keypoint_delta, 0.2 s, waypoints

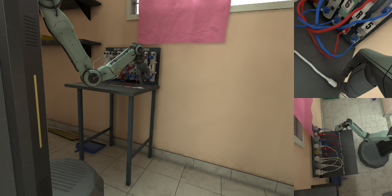R -28 122 1166, 8 100 -3, 36 0 93, 0, tips 20 45 148, 22 69 150, 8 52 89, -13 49 79. Base. Camera 887, 1 20 98, 100 -5 0

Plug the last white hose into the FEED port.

R478510509499500499499500499t500501500i500497499m500501500r500499500 B500500500
